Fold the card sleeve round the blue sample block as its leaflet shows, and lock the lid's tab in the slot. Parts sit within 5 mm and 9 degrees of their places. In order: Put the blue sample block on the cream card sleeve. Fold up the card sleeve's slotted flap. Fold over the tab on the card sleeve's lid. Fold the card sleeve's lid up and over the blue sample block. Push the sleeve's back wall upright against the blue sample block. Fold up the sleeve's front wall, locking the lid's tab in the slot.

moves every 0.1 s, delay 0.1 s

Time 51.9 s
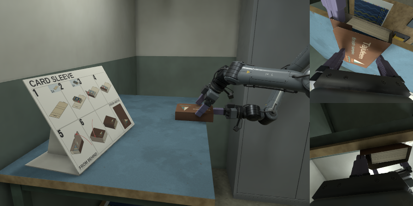C515 R573587530402500518482503402000e685549563 L555580513452581532483528405094e634532425

R499499499505499499500 L500501500
R500499500501499500500
R500500501497500501500
R500500500494500501500
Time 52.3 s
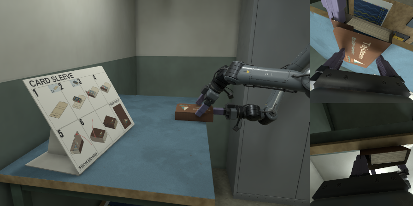C515 R572587530402500518482505402000e685549563 L554580513452581532483527405094e634532425

R500499500494500501500
hold
R500499500
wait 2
L500502500497500500500
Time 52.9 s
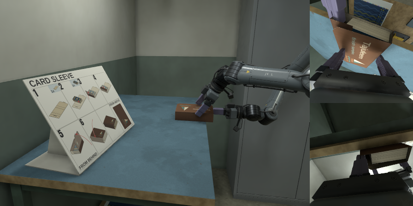C515 R573587530402500518482500402000e685549563 L554580513452581532483527405094e634532425

L500503499495500500500
L500501501496500501500
L500501501497500501500
L500501501497500501500
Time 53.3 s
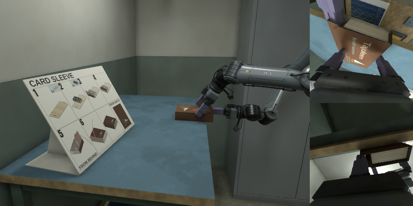C515 R573586530402500518482500402000e685549563 L555581513451583528483522404094e633530427

L500502501496500500500
L500502500497500500500
L500502500498500500500
hold
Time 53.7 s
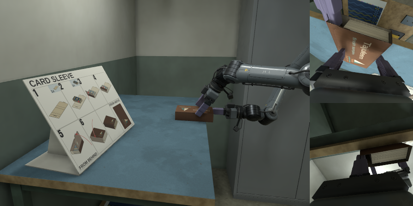C515 R573587530402500518482500402000e685549563 L555581513451583524483518403094e633529429

hold
L502490497
R499499500 L505479493e498501493
R494500501 L514471488
